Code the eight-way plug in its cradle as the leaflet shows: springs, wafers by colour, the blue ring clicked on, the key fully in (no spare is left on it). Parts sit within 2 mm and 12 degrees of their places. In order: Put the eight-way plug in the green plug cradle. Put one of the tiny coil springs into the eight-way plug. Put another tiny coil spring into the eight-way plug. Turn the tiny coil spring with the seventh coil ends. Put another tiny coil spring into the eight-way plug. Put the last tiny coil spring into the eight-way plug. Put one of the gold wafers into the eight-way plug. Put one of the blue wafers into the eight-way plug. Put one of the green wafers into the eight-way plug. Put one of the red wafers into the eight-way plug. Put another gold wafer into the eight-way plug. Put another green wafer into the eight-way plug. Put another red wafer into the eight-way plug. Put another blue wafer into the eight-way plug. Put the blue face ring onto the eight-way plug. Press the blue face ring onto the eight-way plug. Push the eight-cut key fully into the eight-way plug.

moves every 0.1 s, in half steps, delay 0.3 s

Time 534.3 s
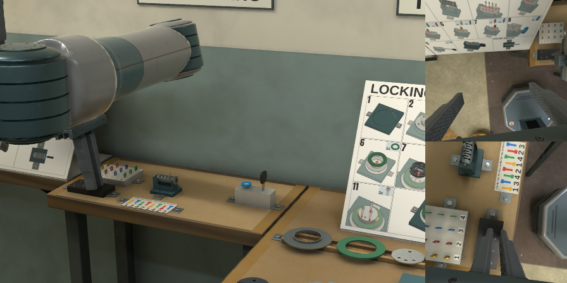C518 R432645614516598493458500409013e480559560 L368576632500600500594500465128e291520597

R502498496500500500497
hold
hold
hold
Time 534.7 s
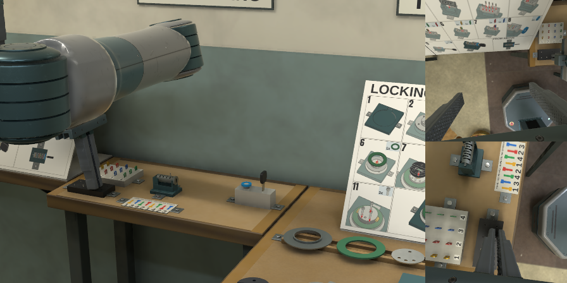C518 R432645614516598493458500409001e480559560 L368576632500600500594500465128e291520597

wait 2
R501490498
R503482497
R514464497
R534452497
R569448496
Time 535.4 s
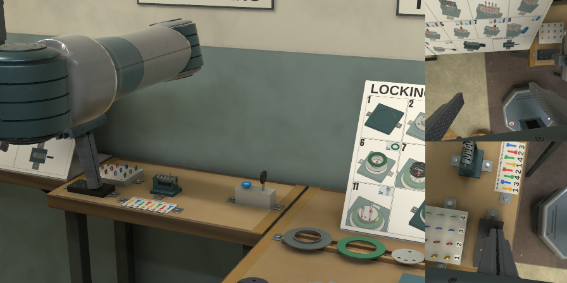C518 R432644614516598493458500409002e480558560 L368576632500600500594500465128e291520597

R601452496
R623464495
R632478494
R635490493
